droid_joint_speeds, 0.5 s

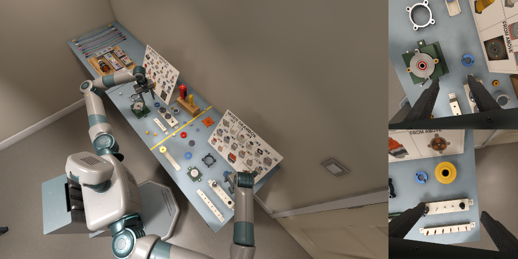R joints 102 43 -91 101 -80 96 -121, 603 -239 152, 0 0 -100, 0 -100 0, 128. L joints 85 95 -70 114 -84 104 -65, 383 595 134, -1 2 -100, 100 9 -1, 66. Torso joints 636. Base. Camera 345 -317 1173, 20 45 -87, 91 -42 -1

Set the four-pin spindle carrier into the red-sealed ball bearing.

[0.00, 0.00, 0.00, 0.01, 0.00, 0.00, 0.01, 0.00, -0.12, -0.29, -0.03, 0.04, -0.09, -0.13, 0.31, 0.49, 0.000, 0.000, 0.000, 0.000]
